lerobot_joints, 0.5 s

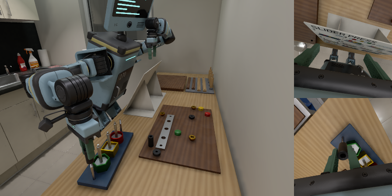R joints 121 104 -89 86 -92 98 -82, 288 -704 135, 0 0 -100, -90 44 0, 23. L joints 134 25 -67 123 123 -104 106, 289 76 312, 0 0 -100, 0 -100 0, 110. Torso joints 434. Base. Camera 583 -1018 478, -28 88 -39, 96 29 -3
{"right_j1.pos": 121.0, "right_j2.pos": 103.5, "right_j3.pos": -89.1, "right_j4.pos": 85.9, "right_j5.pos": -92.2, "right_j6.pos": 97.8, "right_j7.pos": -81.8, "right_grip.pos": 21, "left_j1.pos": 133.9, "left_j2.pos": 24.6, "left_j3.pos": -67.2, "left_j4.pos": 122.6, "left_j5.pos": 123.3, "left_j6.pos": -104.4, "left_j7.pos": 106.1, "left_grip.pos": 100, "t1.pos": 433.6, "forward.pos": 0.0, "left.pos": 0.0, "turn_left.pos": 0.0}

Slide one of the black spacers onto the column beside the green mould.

{"right_j1.pos": 118.5, "right_j2.pos": 104.0, "right_j3.pos": -92.7, "right_j4.pos": 86.2, "right_j5.pos": -91.2, "right_j6.pos": 91.8, "right_j7.pos": -81.7, "right_grip.pos": 16, "left_j1.pos": 133.9, "left_j2.pos": 24.6, "left_j3.pos": -67.2, "left_j4.pos": 122.6, "left_j5.pos": 123.3, "left_j6.pos": -104.4, "left_j7.pos": 106.1, "left_grip.pos": 100, "t1.pos": 433.6, "forward.pos": 0.0, "left.pos": 0.0, "turn_left.pos": 0.0}
